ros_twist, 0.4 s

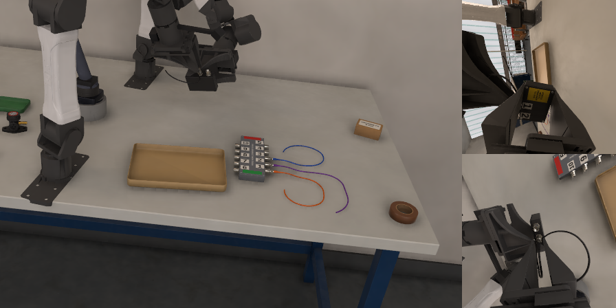R 284 27 177, 23 36 -91, -1 -93 -37, 17. L 268 53 125, -9 -91 -40, 21 37 -90, 49. Camera 553 -1230 693, -11 85 -51, 98 19 11

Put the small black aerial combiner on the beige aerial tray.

right_twist: {linear: {x: 0.000, y: -0.001, z: 0.001}, angular: {x: 0.02, y: 0.01, z: 0.00}}
right_gripper: {position: 0.004}
left_twist: {linear: {x: 0.000, y: 0.000, z: 0.000}, angular: {x: 0.00, y: 0.00, z: 0.00}}
left_gripper: {position: 0.045}
